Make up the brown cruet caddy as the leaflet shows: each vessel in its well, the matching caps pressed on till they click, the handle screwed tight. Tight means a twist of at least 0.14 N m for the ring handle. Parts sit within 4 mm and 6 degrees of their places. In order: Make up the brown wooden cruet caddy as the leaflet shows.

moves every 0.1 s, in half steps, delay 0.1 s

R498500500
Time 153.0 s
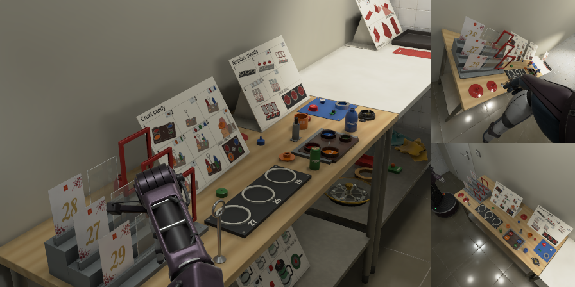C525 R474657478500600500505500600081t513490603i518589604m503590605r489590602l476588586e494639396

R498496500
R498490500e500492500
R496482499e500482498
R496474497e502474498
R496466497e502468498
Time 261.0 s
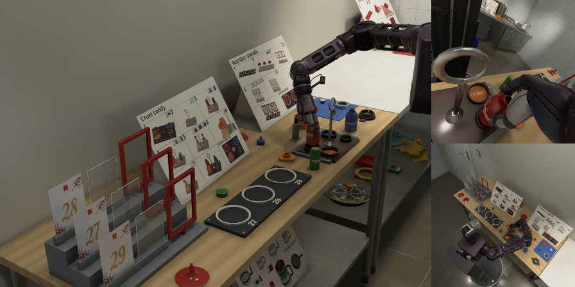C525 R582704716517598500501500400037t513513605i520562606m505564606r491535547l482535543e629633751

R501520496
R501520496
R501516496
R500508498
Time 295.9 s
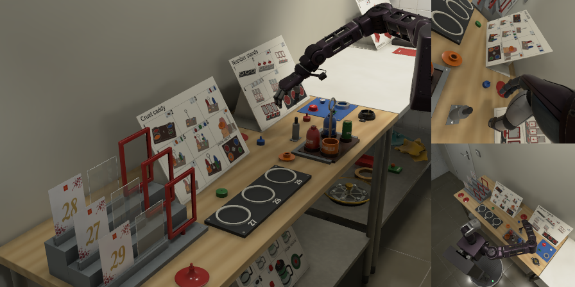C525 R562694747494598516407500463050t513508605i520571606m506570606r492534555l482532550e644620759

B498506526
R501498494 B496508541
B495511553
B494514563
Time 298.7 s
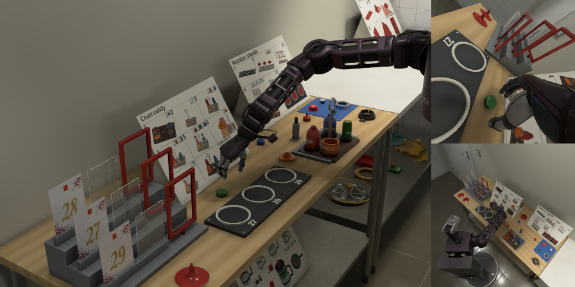C525 R508710645492599514416501445050t513508605i520571606m506570606r492534555l482532550e578633684

R472522489500518502500
R487510496
R494504497500504502500
hold
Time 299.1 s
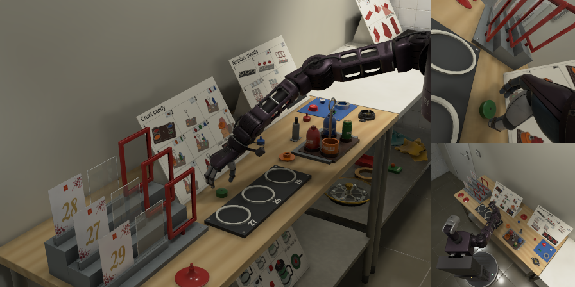C525 R501716642494599515409501458050t513508605i520571606m506570606r492534555l482532550e577640673

hold
hold
hold
hold
R506506501
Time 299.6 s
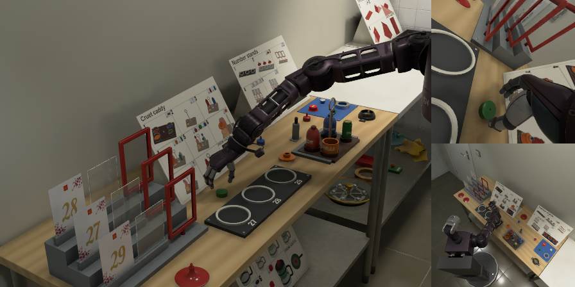C525 R500716642493599515409500459050t513508605i520571606m506570606r492534555l482532550e577640672

R510514502
R510526502502500500500
R508534499
R505532497
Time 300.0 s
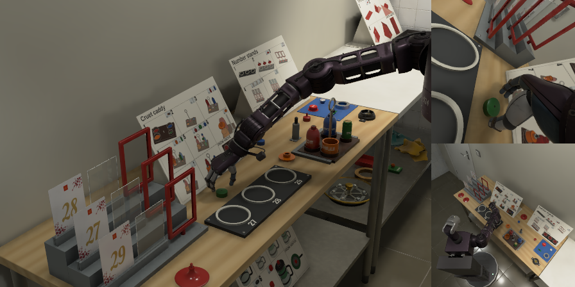C525 R502720643493598516409500459050t513508605i520571606m506570606r492534555l482532550e577642672

R503522496
R502510498
R502504500
hold
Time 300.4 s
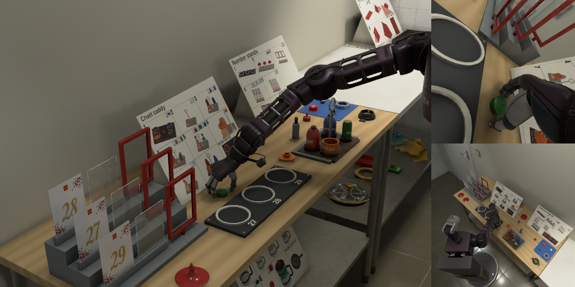C525 R502724643493598516409500459050t513508605i520571606m506570606r492534555l482532550e578646669

hold
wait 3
R503498496
hold
hold
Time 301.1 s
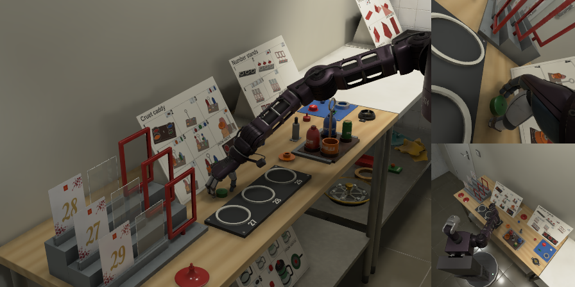C525 R502724642493598516409500459050t513508605i520571606m506570606r492534555l482532550e578647669

hold
Rt500511500i500489500m500488500
hold
Rt500511500i500488500m500487500
Rt500505500m500498500
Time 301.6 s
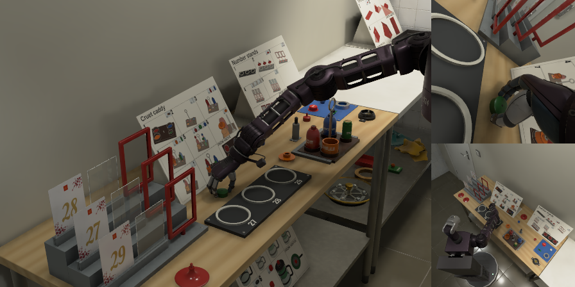C525 R502724642493598516409500459033t513516605i520561606m506561606r492534555l482532550e578647669

Rt500502499i499498499m500497498
Rt501508498i499497499m499495498r500500499
Rt501514497i499494498m499492497r500500497l500500498
Rt501517496i499493498m500492497
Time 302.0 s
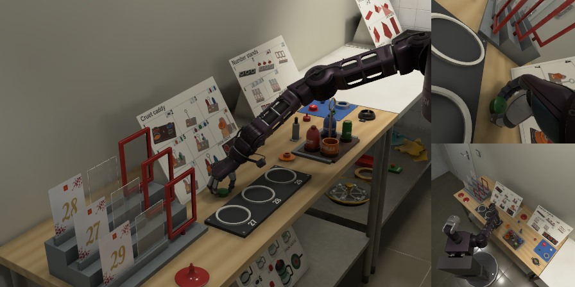C525 R502724642493598516409500459031t513515605i520559605m505560606r492534555l482532550e578647669

R502492498l501500498
R502480498i499493499m500492498r500500498l501500498e494478509
R502462498r500500498
R504444499r500500498l500500498
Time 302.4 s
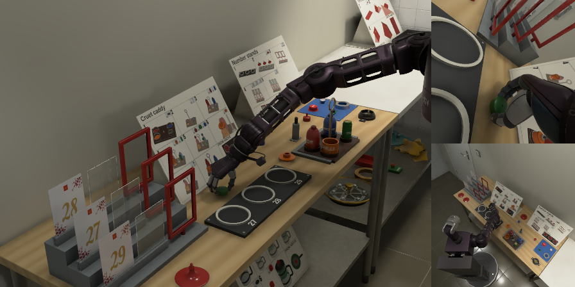C525 R502722642493598516409500459030t513517604i520559605m505560606r492534552l483533547e578645670

R516432499500492500500
R541426499500478500500i499492498m500491497r500500498l500500498
R567432500500462500500
R589444500500448500500e526440592
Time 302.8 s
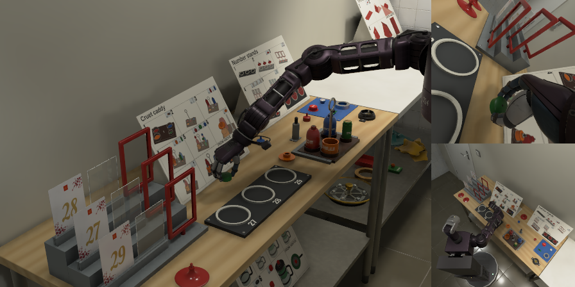C525 R506708642491598515414500450030t513517604i520559606m505560606r492534550l483533545e577634680

R600456500500442498500r499501498l500501499e532444583
R604458498500440498500
R604460496498440498500e538466572
R604460496498438498500
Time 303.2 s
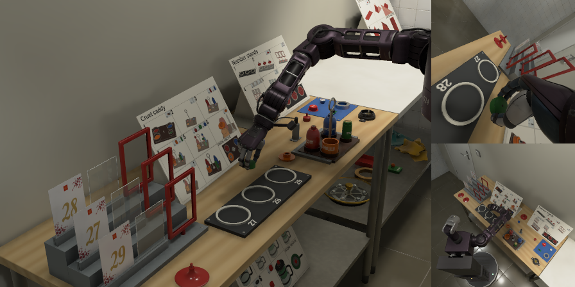C525 R526699642485598511440500420030t513516604i520559606m506560606r491535548l482533544e583623697

R598462499500442498500
R588464497500446498500
R572472497500456498500
R549480497500470498500
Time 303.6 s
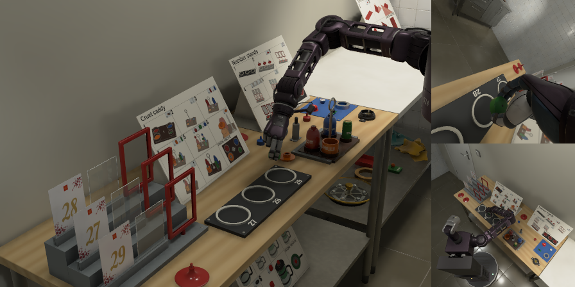C525 R544692642482598504475500403030t513516604i520559606m506560606r491535548l482534544e591618709

R529490497500484498500
hold
R505500497
hold
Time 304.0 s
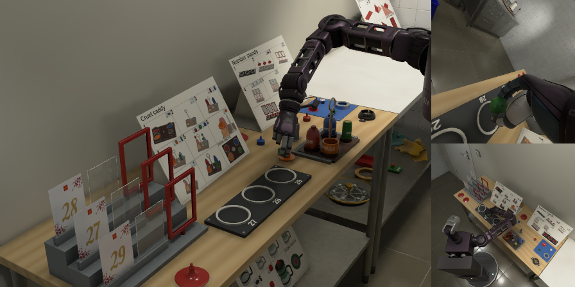C525 R549690642483598503485500401030t513516604i520559606m506560606r491535548l482534544e594618712

hold
hold
hold
R502500498
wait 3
B499498496
R500500498 B497491485
R502500500 B493481470
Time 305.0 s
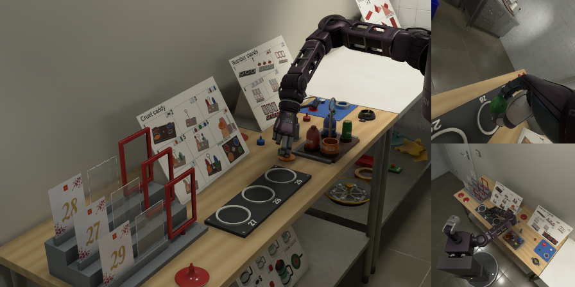C525 R549690642483598503485500401030t513516604i520559606m506560606r491535548l482534544e594618712

B489471454
B486463441
B484458432
B482455428
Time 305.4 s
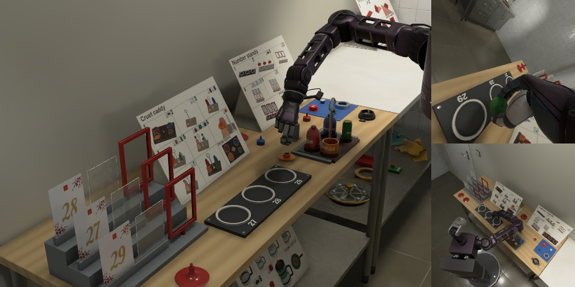C525 R554690669484599505473500404030t513516604i520559606m506560606r491535548l482534544e608618733

B482456428
B483458432
Rt500515497r500501499l500501499 B485462438
B488469450
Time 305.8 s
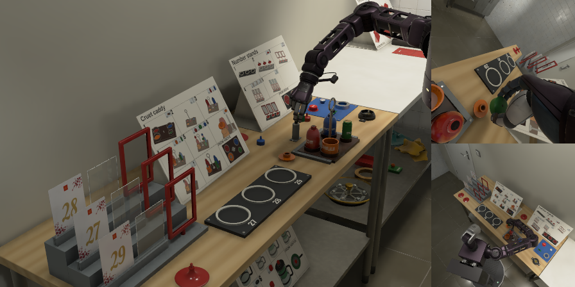C525 R571690712485599508454500411030t513516604i520559606m506560606r491535548l482534544e636618763

B491479464
B495489481
hold
hold
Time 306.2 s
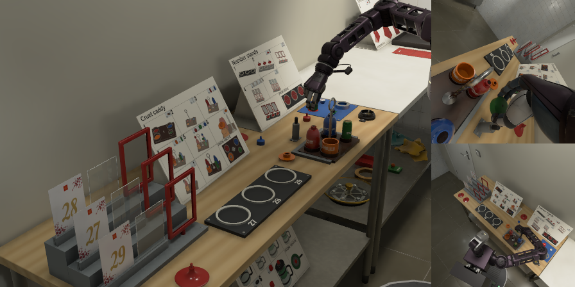C525 R584690733485598510444500417030t512516604i520558605m506560606r491535547l482535543e654618777

hold
hold
hold
hold
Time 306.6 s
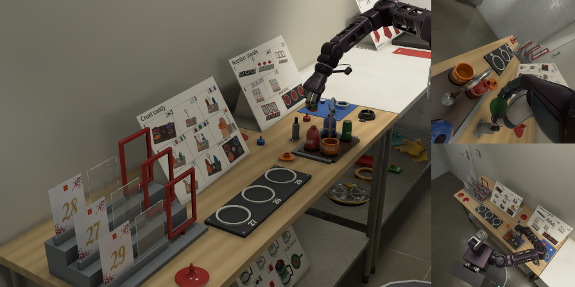C525 R583690732486599510444500417030t512516604i520558605m506560606r491535547l482535543e654618777

hold
R500498498
R506498509500498500500
R516498523500494500500
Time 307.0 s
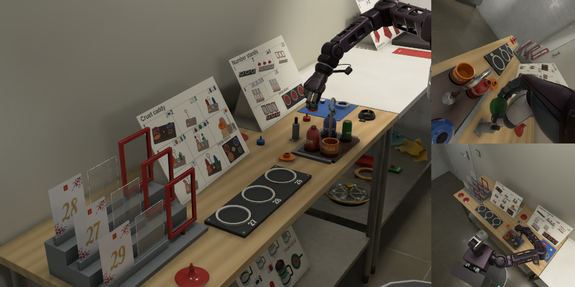C525 R584690733486598510444500417030t512516604i520558605m506560606r491535547l482535543e654618777

R530498546500490500500
R545494567500484500500
R559492580500478500500
R572492576500474500500
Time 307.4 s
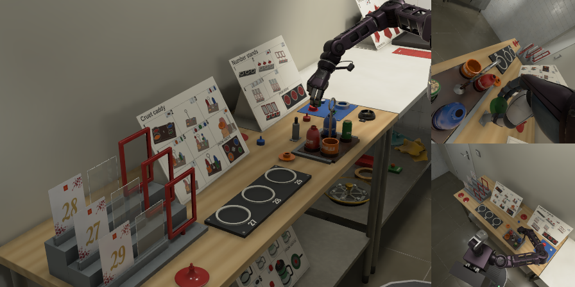C525 R589690742485599509450500413030t512516604i520558605m506560606r491535547l482535543e663621780

R581492527500470500500
R584492472500466500500t502516497r500501500l500501500
R574494428500470500500
R563504410500474498500e514496502
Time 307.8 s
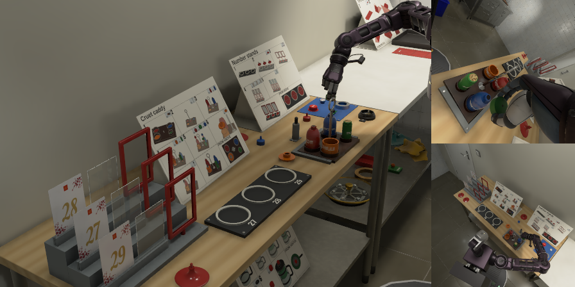C525 R605688749483598505469500405030t512516604i520558605m506560606r492536547l482535543e677623782

R545528421500476498500
R528548444500478500500
R516550470500484500500
R506536489500490500500
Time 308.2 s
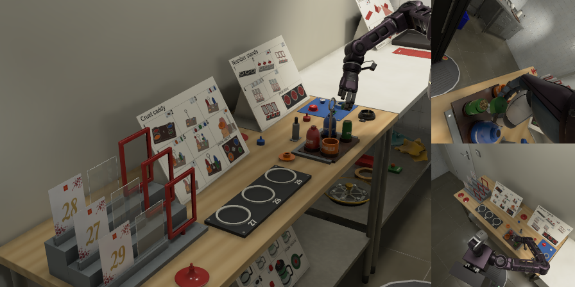C525 R615693733482598503486500401030t512516604i520558605m506560606r492536547l482535543e677624782

R501520496
hold
hold
hold
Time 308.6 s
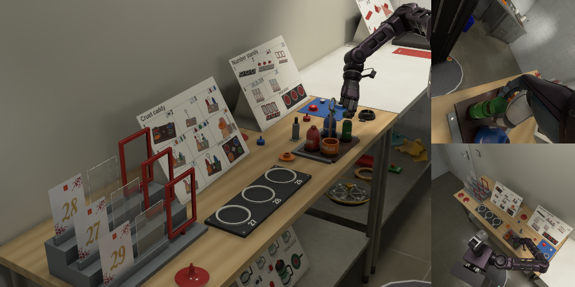C525 R616698732482598502490500400030t512516604i520558605m506560606r492536547l482535543e675625782

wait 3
R500506498
R502512498
R502518498
R502522498
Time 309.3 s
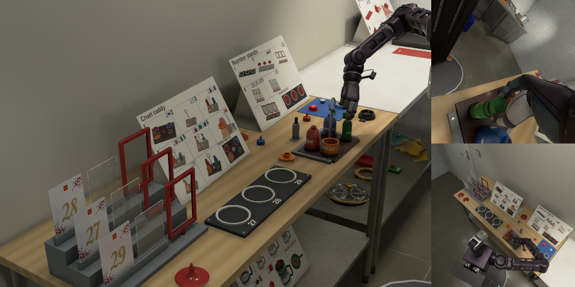C525 R616700732482598502490500400030t512516604i520558605m506560606r492536547l482535543e675626782

R502520498
R502514498
R500508498
hold
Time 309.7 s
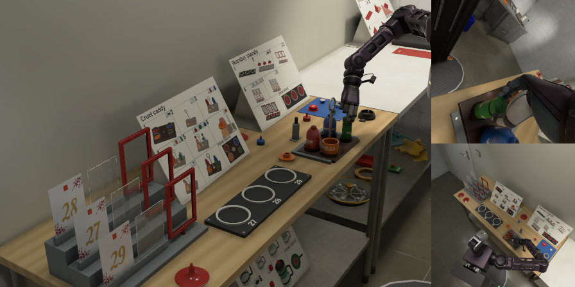C525 R616704732482598502490500400030t512516604i520558605m506560605r492536547l482535543e674627782

hold
hold
R500502498t502523494i499489497m499488496
R500506498t503527492i499487496m499486495
R500508498t503528492i499486496m499485495
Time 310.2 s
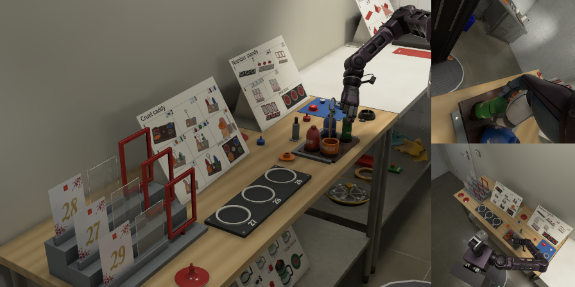C525 R616704733482598502490500400030t512516604i520558605m505560605r492536547l482535543e673627782

R501510496t503524493i498488497m500487496
R501510496t502520495i498491498m500489497
R502512498t502523494i498490497m500488496
R500512500t503526493i498488497m500487496
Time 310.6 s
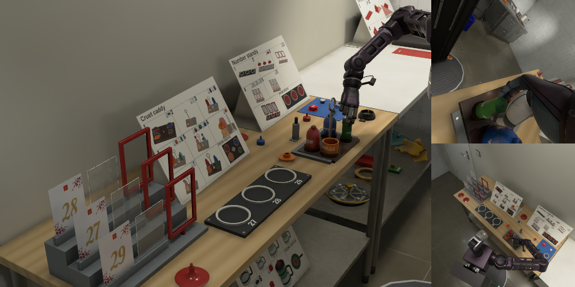C525 R616705732482598502490500401029t513516604i521557605m505559606r492536547l482535543e673628781

R500512500t503528491i498487496m500486495
hold
hold
R500504500
R500498500
